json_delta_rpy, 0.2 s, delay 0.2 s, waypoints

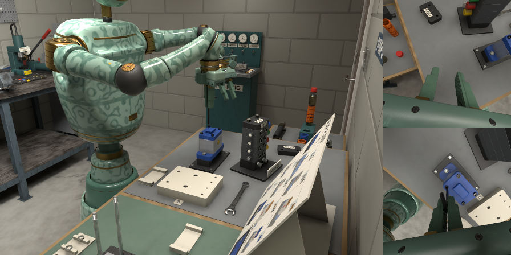R 516 -46 203, 0 0 -100, 86 -51 0, 5. L 516 173 176, 48 -32 -82, -54 -84 0, 30. Base. Camera 908 -1000 506, -41 84 -35, 90 43 0

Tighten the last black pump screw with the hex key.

{"right": {"position": {"x": 1.9, "y": 3.7, "z": -6.8}, "rotation": {"roll": 0.0, "pitch": 0.0, "yaw": 2.0}, "grip": 0.00}, "left": {"position": {"x": 0.7, "y": 0.6, "z": -0.3}}, "base": {"forward": -0.1, "left": 0.0, "turn_left": 0.0}}
